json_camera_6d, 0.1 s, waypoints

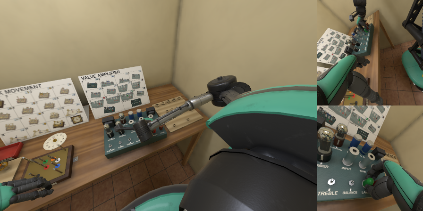R -68 148 588, -2 69 72, 6 -72 69, 12, tips 15 34 123, 24 61 125, 5 62 124, -10 44 56, -22 42 50. L -384 299 299, -1 73 68, -62 53 -58, 96, tips 15 12 123, 21 -106 124, 4 -106 125, -13 -107 122, -28 -104 102. Base. Head -37 42. Camera 589, 1 -74 -68
{"right": {"position": [-0.068, 0.148, 0.588], "rotation": [-0.998, -0.062, 0.029, 0.064, -0.719, 0.692], "gripper": 0.012, "thumb": [0.015, 0.034, 0.123], "index": [0.024, 0.061, 0.125], "middle": [0.005, 0.062, 0.124], "ring": [-0.010, 0.044, 0.056], "little": [-0.022, 0.042, 0.050]}, "left": {"position": [-0.384, 0.299, 0.299], "rotation": [0.787, 0.424, -0.449, -0.617, 0.530, -0.581], "gripper": 0.096, "thumb": [0.015, 0.012, 0.123], "index": [0.021, -0.106, 0.124], "middle": [0.004, -0.106, 0.125], "ring": [-0.013, -0.107, 0.122], "little": [-0.028, -0.104, 0.102]}, "base": [0.000, 0.000, 0.000], "head": [-0.645, 0.732]}

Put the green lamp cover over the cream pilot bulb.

{"right": {"position": [-0.067, 0.154, 0.594], "rotation": [-0.998, -0.058, 0.032, 0.064, -0.713, 0.699], "gripper": 0.000, "thumb": [0.019, 0.064, 0.108], "index": [0.021, 0.047, 0.119], "middle": [0.005, 0.047, 0.117], "ring": [-0.010, 0.043, 0.056], "little": [-0.021, 0.041, 0.051]}, "left": {"position": [-0.385, 0.298, 0.301], "rotation": [0.787, 0.423, -0.450, -0.617, 0.530, -0.582], "gripper": 0.096, "thumb": [0.015, 0.012, 0.123], "index": [0.021, -0.106, 0.124], "middle": [0.004, -0.106, 0.125], "ring": [-0.013, -0.107, 0.122], "little": [-0.028, -0.104, 0.102]}, "base": [0.000, 0.000, -0.001], "head": [-0.641, 0.729]}
